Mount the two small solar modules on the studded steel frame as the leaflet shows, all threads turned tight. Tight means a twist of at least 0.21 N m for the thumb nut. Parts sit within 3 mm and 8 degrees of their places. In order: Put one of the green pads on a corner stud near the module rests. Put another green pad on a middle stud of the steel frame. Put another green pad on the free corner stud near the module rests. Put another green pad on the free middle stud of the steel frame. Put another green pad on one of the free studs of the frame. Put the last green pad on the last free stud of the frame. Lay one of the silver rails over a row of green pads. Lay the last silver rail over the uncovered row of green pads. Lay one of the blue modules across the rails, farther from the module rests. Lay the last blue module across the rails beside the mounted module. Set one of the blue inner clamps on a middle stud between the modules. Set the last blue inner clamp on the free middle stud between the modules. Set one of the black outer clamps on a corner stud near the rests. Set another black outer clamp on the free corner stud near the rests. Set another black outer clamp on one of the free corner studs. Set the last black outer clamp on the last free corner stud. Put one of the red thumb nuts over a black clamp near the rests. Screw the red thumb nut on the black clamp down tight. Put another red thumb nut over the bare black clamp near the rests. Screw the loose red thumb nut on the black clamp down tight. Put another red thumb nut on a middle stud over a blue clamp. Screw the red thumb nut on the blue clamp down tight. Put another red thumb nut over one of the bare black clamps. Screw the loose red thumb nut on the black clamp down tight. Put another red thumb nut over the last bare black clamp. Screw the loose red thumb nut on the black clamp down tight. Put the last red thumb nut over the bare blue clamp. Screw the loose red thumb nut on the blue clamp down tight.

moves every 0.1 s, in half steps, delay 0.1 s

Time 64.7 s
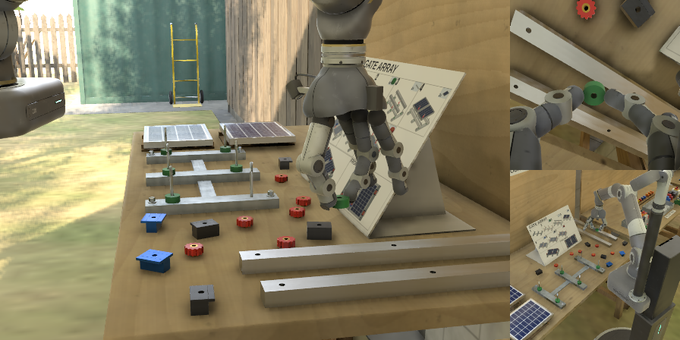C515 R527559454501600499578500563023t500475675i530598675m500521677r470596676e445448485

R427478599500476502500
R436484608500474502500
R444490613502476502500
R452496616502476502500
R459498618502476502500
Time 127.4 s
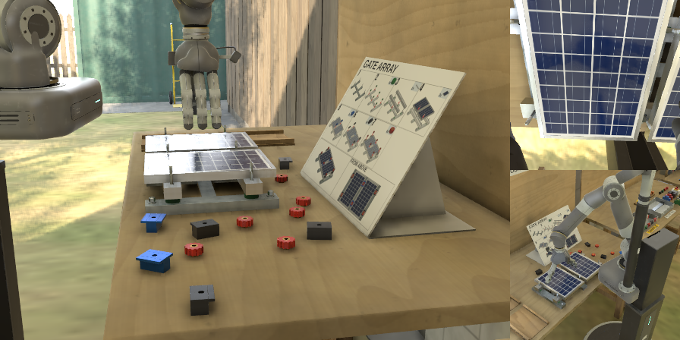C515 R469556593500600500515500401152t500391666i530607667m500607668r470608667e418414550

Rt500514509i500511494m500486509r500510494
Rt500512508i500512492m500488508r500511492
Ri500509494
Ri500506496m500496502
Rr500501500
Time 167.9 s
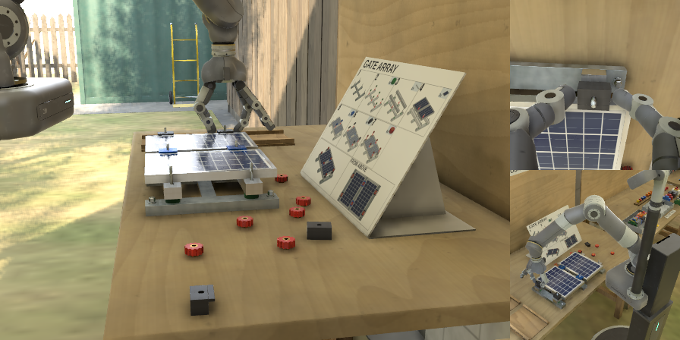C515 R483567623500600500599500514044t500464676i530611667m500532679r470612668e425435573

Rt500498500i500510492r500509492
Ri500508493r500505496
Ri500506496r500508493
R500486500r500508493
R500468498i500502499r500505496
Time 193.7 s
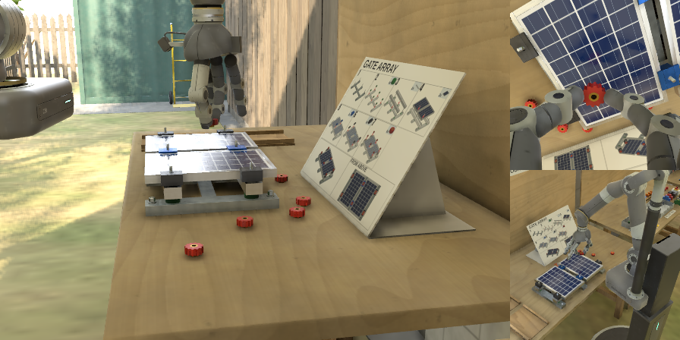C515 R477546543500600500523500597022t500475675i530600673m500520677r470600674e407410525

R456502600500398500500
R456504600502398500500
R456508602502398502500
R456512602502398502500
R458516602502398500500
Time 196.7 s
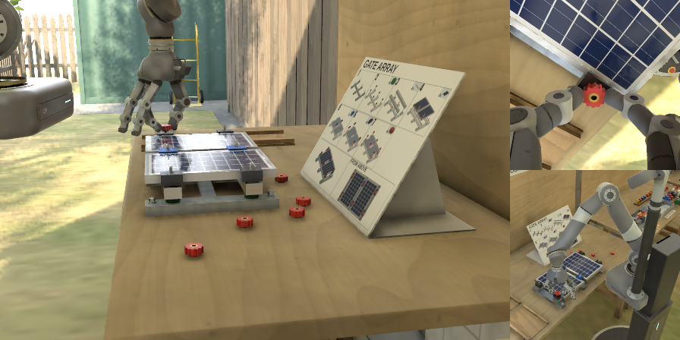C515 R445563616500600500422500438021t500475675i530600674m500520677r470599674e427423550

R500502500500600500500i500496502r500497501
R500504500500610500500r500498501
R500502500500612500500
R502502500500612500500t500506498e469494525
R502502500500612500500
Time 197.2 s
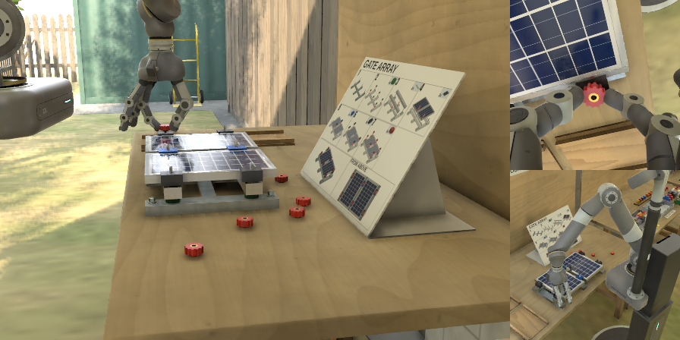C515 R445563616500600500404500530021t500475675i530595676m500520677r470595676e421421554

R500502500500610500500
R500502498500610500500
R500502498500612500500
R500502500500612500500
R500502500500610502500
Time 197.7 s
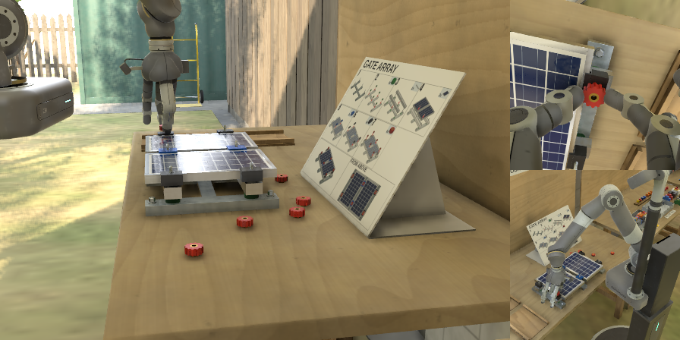C515 R446563616501600500479500598021t500475675i530595676m500520677r470595676e414420559

R500502498500610502500
R500502498500612500500
R500502498500612500500
R500502498500612500500e469502523
R498502500500610500500
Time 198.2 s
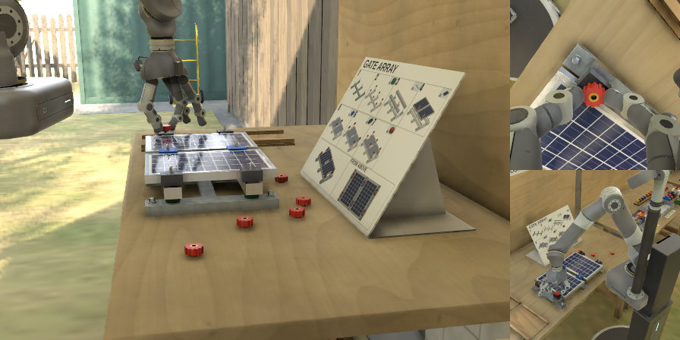C515 R446563616500600500575500566021t500475675i530595676m500520677r470595676e408420563

R498502500500612500500
R498502500500614500500
R498502500500616500500
R498502500500616500500
R498502500500616500500
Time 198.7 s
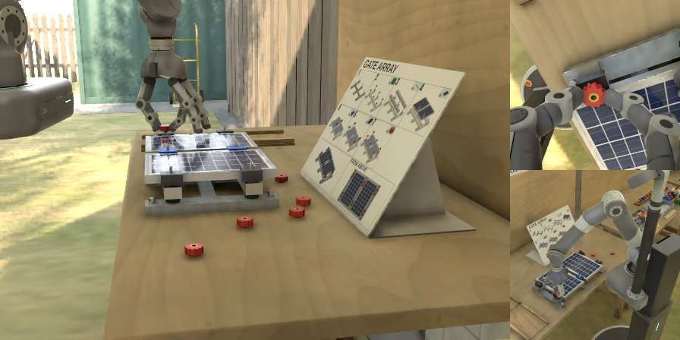C515 R446563616500600500593500464021t500475675i530595676m500520677r470595676e400421569

R498502500500616500500
R500502502500616500500
R500502502500618500500e460514530
R500502502500618500500
R500502502500616500500
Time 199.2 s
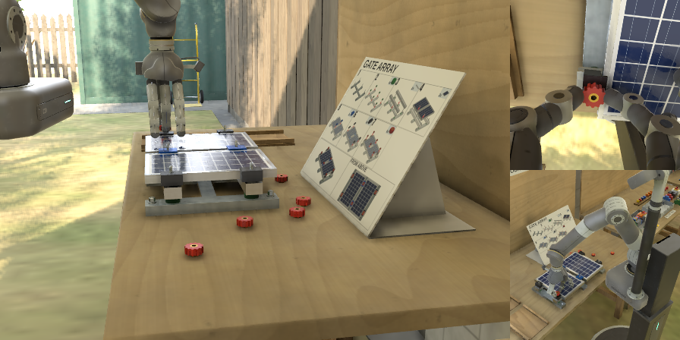C515 R446563616500600500509500400021t500475675i530595676m500520677r470595676e391423575

R500502502500610500500t500504499m500493498
R500500502500588498500t500501500m500498500
R500498500500552498500t500499500m500501500
R500498500500500500500t500497500m500502500
R502500500500452500500t500496500m500503500
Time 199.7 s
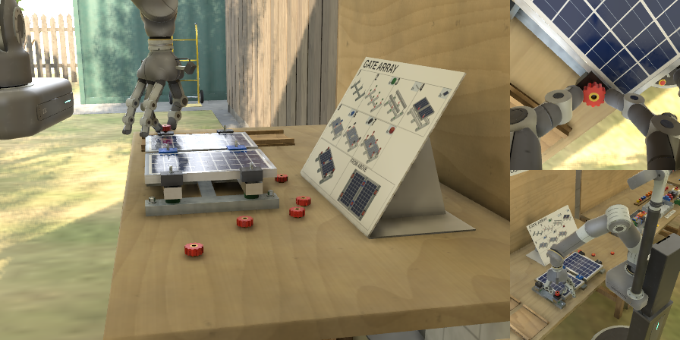C515 R445563616500600500439500421024t500474676i530595676m500521678r470595676e382427581

R502500500500414500500t500496500m500504500
R500498498500392500500t500498500
R502498500500386500500t500499500i500511494m500504500r500511494
R500498500500386502500t500499500i500517491r500517491
R500500500500386502500i500517490r500517490
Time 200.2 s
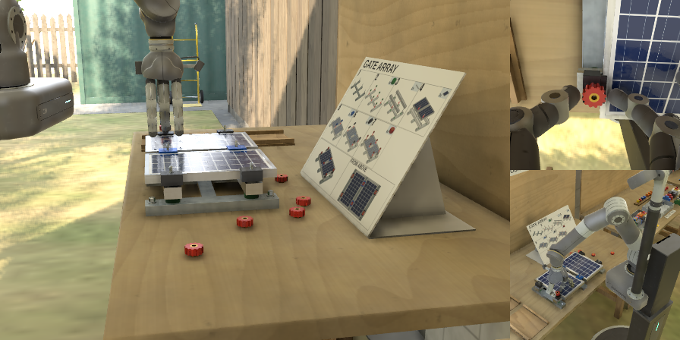C515 R446563616500600500525500403033t500470676i530601673m500526678r470601673e390423575

R500500500500386500500i500515490m500502500r500515490
R500500500500386500500i500513490m500501500r500513490
R500498500500384500500i500510492r500510492
R502500500500386502500r500506495
R500500500500386502500
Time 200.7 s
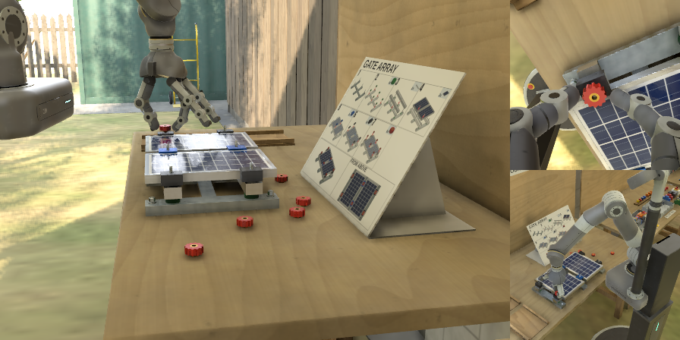C515 R446563616501600500598499480035t500470676i530623658m500528678r470622659e399421569

R500500500500388500500e522498484
R500500500500390500500
R498500500500392502500
R500500500500392502500
R500500500500392500500
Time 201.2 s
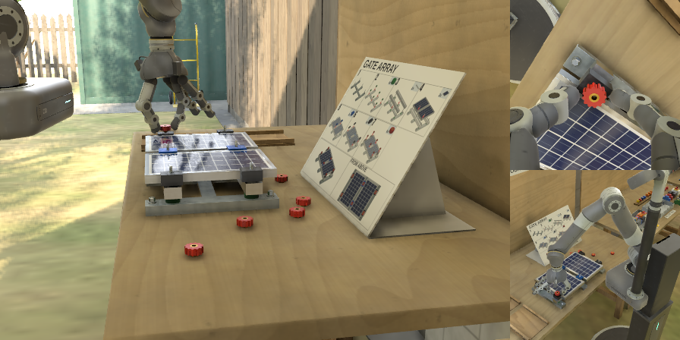C515 R446563616500600500564500577035t500470676i530624657m500528678r470624657e407420564

R498500500500392500500
R498500500500390500500
R500500500500390500500e520500486
R500500498500392502500
R498500500500392502500
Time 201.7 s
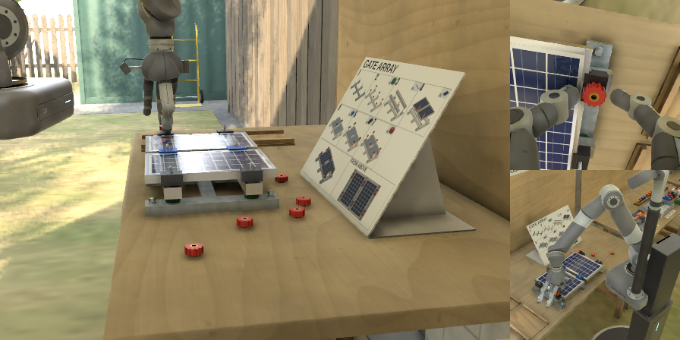C515 R446563616500600500464500593035t500470676i530624657m500528678r470624657e413420559

R500500500500392500500
R500500498500392500500
R500500498500392500500
R500500498500390500500
R500500498500392500500t500505500m500495500e520506486
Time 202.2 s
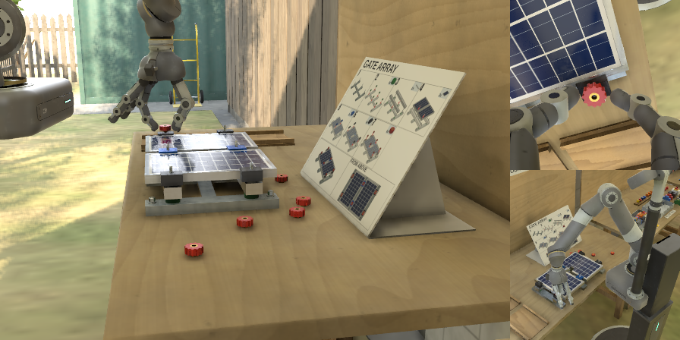C515 R446563616500600500401500514035t500470676i530624657m500528678r470624657e420421554

R500500500500392500500
R500500500500400500500m500495500
R500500500500422500500t500505500m500495500
R500500498500448500500t500499500m500495500
R500500500500478500500t500501499m500498499
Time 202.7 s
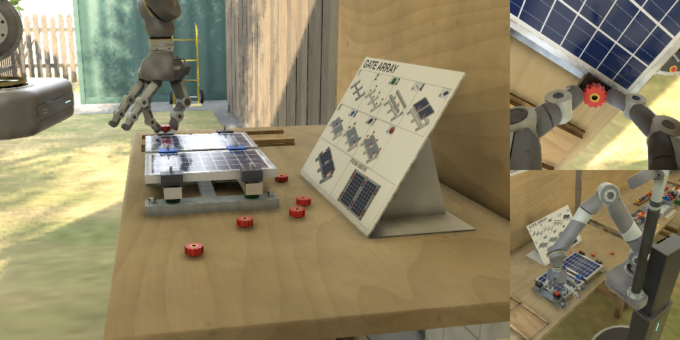C515 R446563616500600500427500432025t500474676i530624657m500523678r470624657e427423550

R500500500500496500500t500504499i500497503m500494498r500497503
Rt500508497i500493506m500491496r500493506
Rt500508498i500493506m500490496r500493506
R500500500500512500500i500492506m500489496r500492506
R500500500500536500500t500507498i500492506r500492506
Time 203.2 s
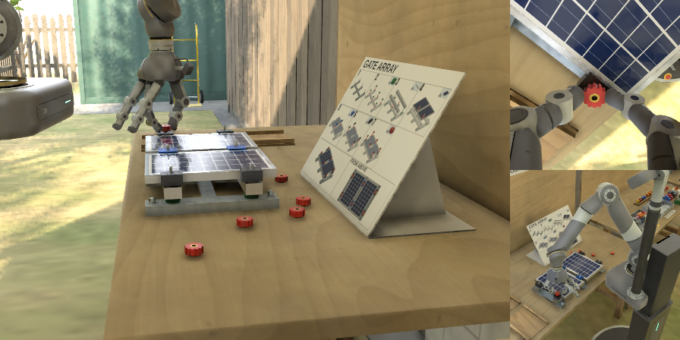C515 R446563616500600500430500428022t500476675i530618663m500521677r470618663e427423549

R500500500500564500500i500492506r500492506
R498500500500588500500i500492505r500492505
R500500500500604500500i500492505r500492505
R500500502500610500500i500493504r500492505
R500500502500610500500i500493504r500492504e469492521
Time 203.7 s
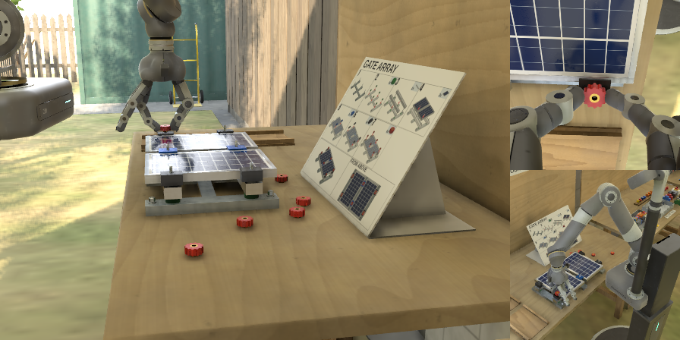C515 R446563616500600500400500497022t500476675i530606671m500521677r470605671e423422553

R500500500500610500500
R500500500500608500500i500495502
R500500502500608500500r500496502
R500500502500608500500i500497501r500496502
R500500500500610500500i500497501m500490497
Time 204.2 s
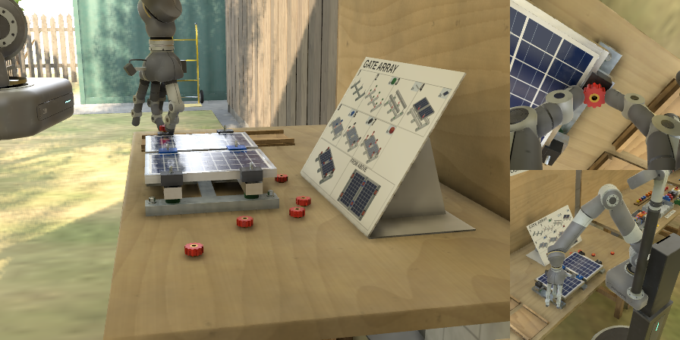C515 R446563616500600500448500586022t500476675i530598675m500521677r470597675e416421558

R502500500500610500500
R502500500500610500500
R500500500500608500500e469498521
R500500500500608500500
R500500500500608498500
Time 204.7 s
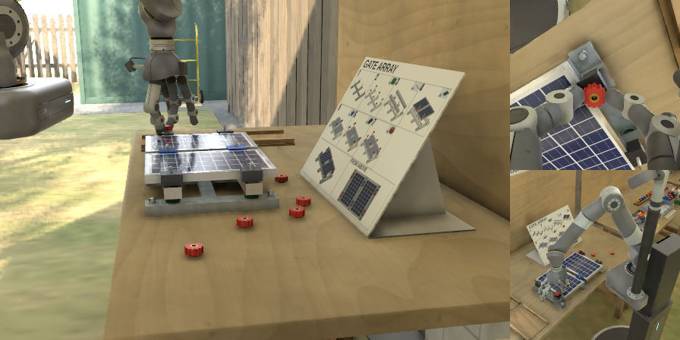C515 R446563616500600500550500587022t500476675i530595676m500521677r470595676e409420563

R502500498500610500500
R500500500500610500500
R500500500500610500500
R500500498500612500500
R500500498500614500500
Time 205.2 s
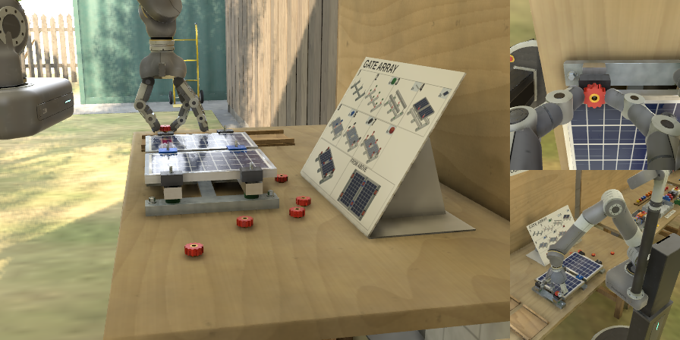C515 R446563616500600500600500498022t500476675i530595676m500521678r470595676e402420567

R500500498500614500500
R500500498500614500500
R500500500498616500500
R498500500498616500500e461512528
R498500500500614498500
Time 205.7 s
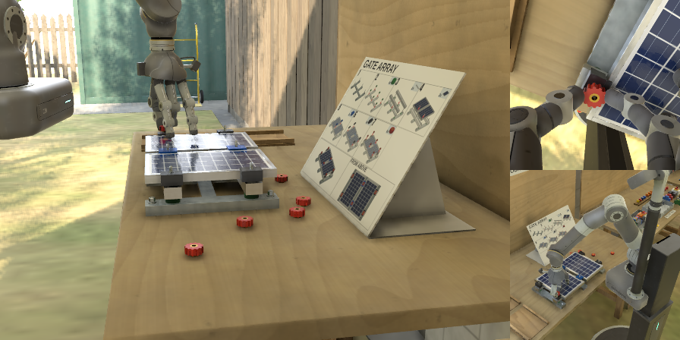C515 R446563616500600500542500409022t500476675i530595676m500521678r470595676e394422573

R498498500500614498500
R500500500500614500500
R500498500500600500500t500503499m500495498
R498498500500576500500t500499500m500501500
R498498500500530500500t500498500m500501500
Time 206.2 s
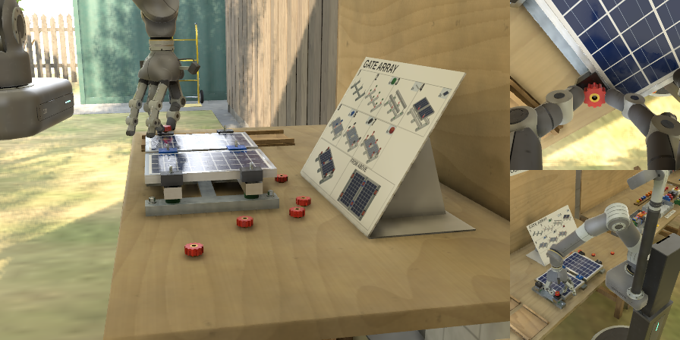C515 R446563616500600500444500417023t500475675i530595676m500522678r470595676e384426580

R500498500500478500500t500497500m500503500
R502498498500432500500t500496500m500504500
R502498498500402500500t500497500
R500498500500388500500i500514493m500504500r500515492
R500500500500384500500t500498500i500517491r500519489
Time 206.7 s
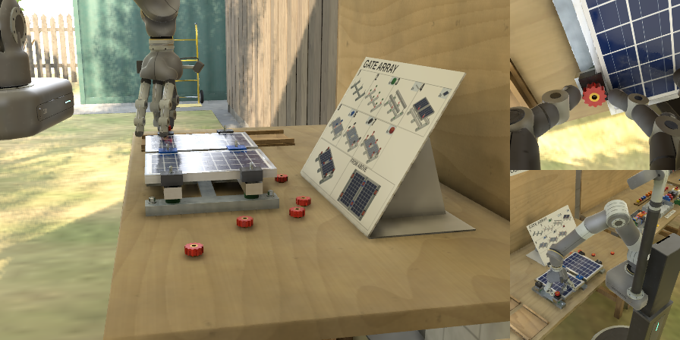C515 R446563616500600500489500401032t500471676i530596676m500526678r470595676e387424578

R500500500500384500500i500516490r500518489
R502500500500386500500i500516489r500515489
R500500500500386500500i500513490r500512491e528492481
R500498500500386502500i500509493
R500498500500386502500i500503497r500504496
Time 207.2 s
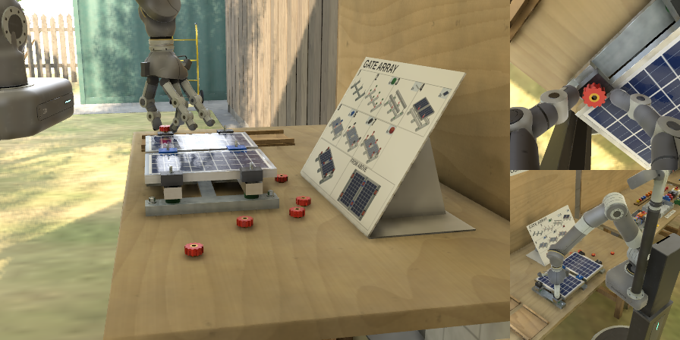C515 R446563616501600500585499447035t500469676i530622660m500528678r470622659e396421571

R502500500500386500500i500504496
R500500500500386500500i500503497r500502498
R498500500500390500500i500504496
R500500500500390500500
R500500500500390502500
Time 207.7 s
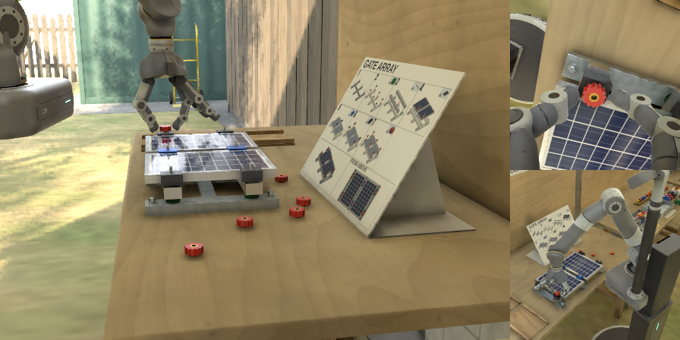C515 R446563616501600500586499551035t500469676i530622660m500528678r470622659e404420565

R500500500500392502500e520500486
R500500500500392500500
R498500500500392500500
R498500498500392500500
R500500498500390500500
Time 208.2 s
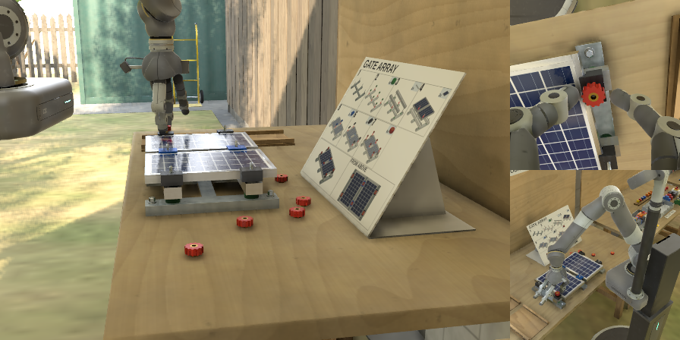C515 R446563617500600500497500600035t500469676i530622660m500528678r470623658e411420561

R500500500500390500500
R500500500500392500500
R500500500500392500500
R500500498500392500500
R498500498500392500500e520504486
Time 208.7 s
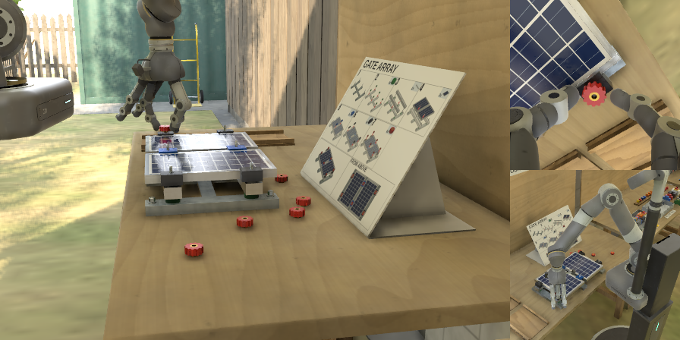C515 R446563616500600500411500546035t500469676i530622660m500528678r470623658e418421556

R498500498498392500500t500503500i500503497m500497500r500502498
R500500500498390500500t500510500m500490500
R502500500500392500500t500503499i500502498m500496499r500501499
R502500498500410500500t500503500i500503497m500497500r500502498
R500500498500432500500m500499500
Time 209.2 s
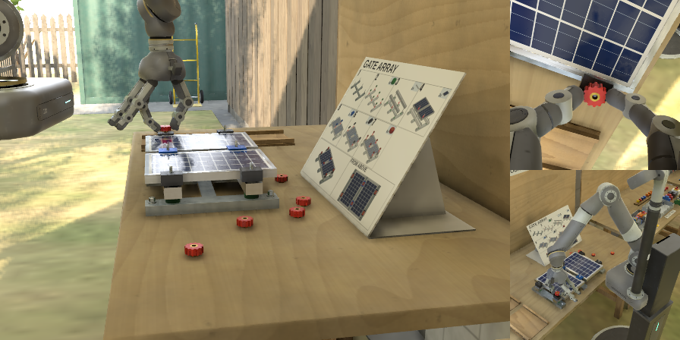C515 R446563616500600500415500447025t500474675i530621661m500523678r470622659e425422551

R498500500500460502500t500504500i500503497m500494499r500501499
R498500500500486502500t500507498i500499500m500489497r500498502
Rt500508497i500495504m500488496r500494505
Ri500494505r500492506
R500500500500502500500t500508497i500495504r500492506
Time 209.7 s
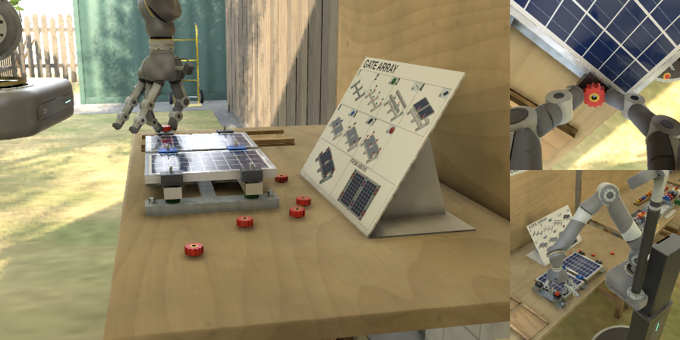C515 R446563616500600500431500428023t500475676i530614666m500521678r470617664e428423549

R500500500500520500500t500508498i500496502r500494504
R498500500500546500500i500497502r500498501
R498500500500576498500
R498500502500598498500
R500500502500608500500i500502499r500504497e469492523
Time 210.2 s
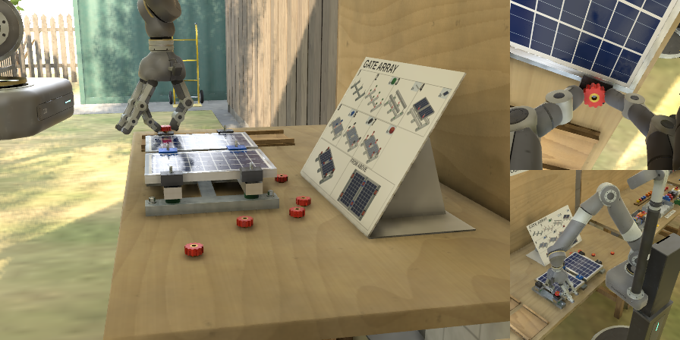C515 R446563616500600500407500464023t500475676i530606672m500521678r470604673e425422551

R500500502500608500500
R500500502500608500500
R500500502500610500500
R500500502500610500500
R502500500500610500500
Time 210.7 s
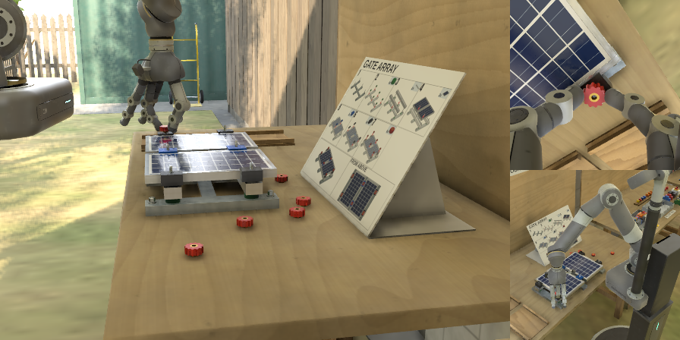C515 R446563616500600500423500564023t500475676i530608670m500521678r470602674e418421556

R502500500500610500500
R502500500500608500500
R502500500500608498500
R502500500500610498500e469498521
R502500500500610500500
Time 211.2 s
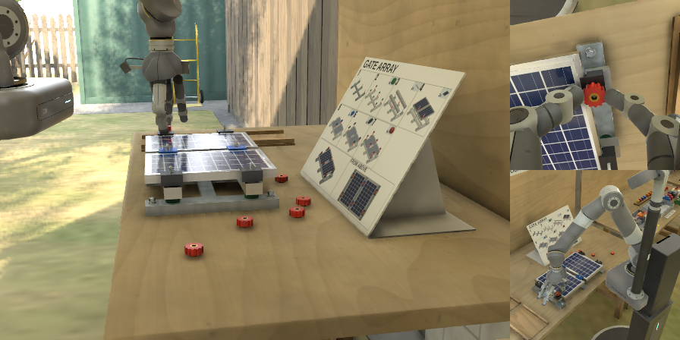C515 R446563616500600500518500598023t500475676i530608670m500521678r470602674e411420561

R502500500500608500500
R502500498500608500500
R500500498500610500500
R500500498500610500500
R500500498500612500500
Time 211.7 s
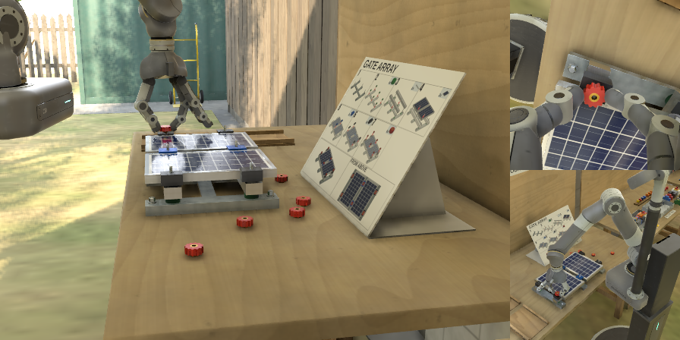C515 R446563616500600500595500532023t500475676i530608670m500521678r470602674e405420566

R500500498500614500500e467504522
R500500498500614498500
R498500498500614498500
R498500498500614500500
R498500498500614500500
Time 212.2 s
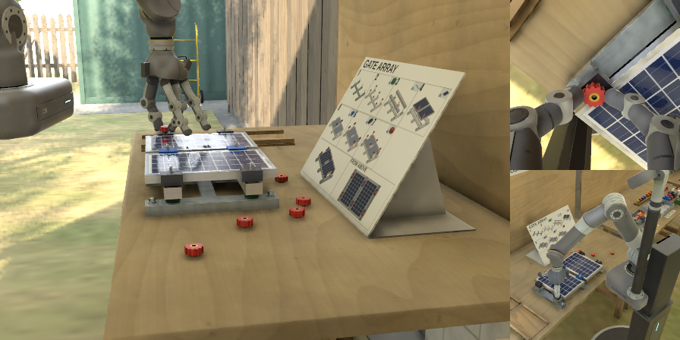C515 R446563616500600500571500430023t500475676i530608670m500521678r470602674e396421571

R498500500500614500500
R498500500500614500500
R498500500500614500500
R498500500500610500500t500506498m500492498r500505497
R498498500500592500500t500502499m500497499r500502499
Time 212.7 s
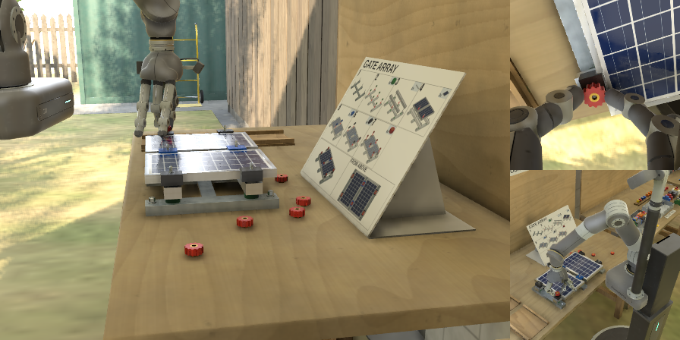C515 R446563616500600500469500405023t500475676i530608670m500521678r470602674e387424578

R500498500500562500500t500499500m500501500r500500501
R500498500500508500500t500498500m500502500
R500498500498458500500t500497500m500503500
R500498498500420500500t500496500m500504500
R500500498500394500500i500508494m500504500r500511493
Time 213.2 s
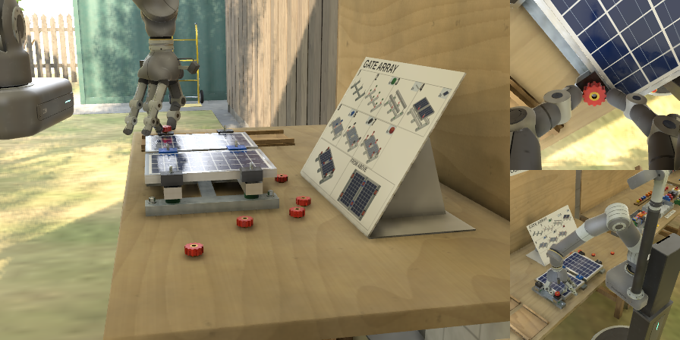C515 R446563616500600500457500410029t500472676i530608670m500524678r470602674e384426580

R502500498500386500500i500512491m500503500r500510493
R502498500500386500500i500512490m500502500r500514490
R502498500500384500500i500509493r500509494e529490479
R500500500500384500500i500506495
R500500502500386500500r500510492
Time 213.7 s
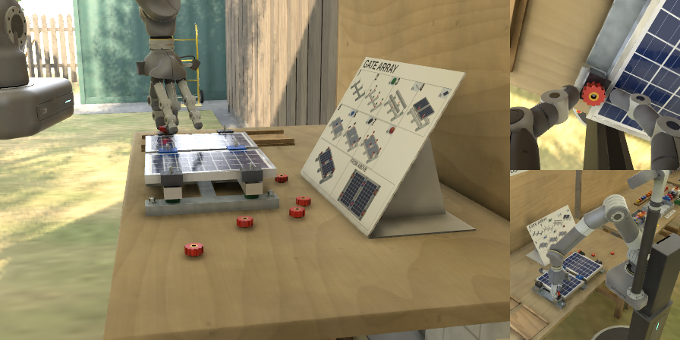C515 R446563616500600500561500421035t500470676i530622660m500528678r470615665e393422573

R500500500500386502500i500502498
R500500500500386502500
R500500500500386500500
R500498500500388500500i500503497r500501499
R500498500500390500500r500501499
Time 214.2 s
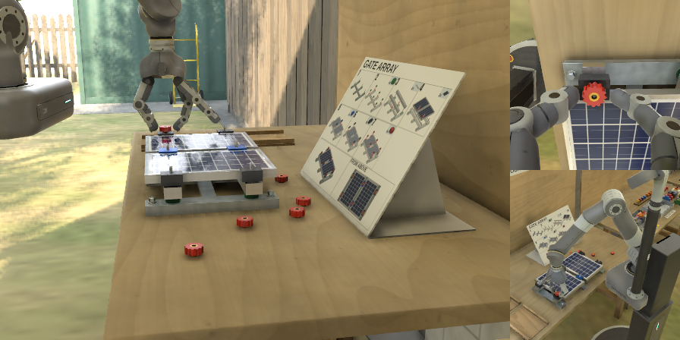C515 R446563616501600500598500520035t500470676i530622660m500528678r470624658e402420567

R500500500500392502500
R498500500500392502500
R500500500500392500500
R500500500500392500500e517500488
R498500500500390500500
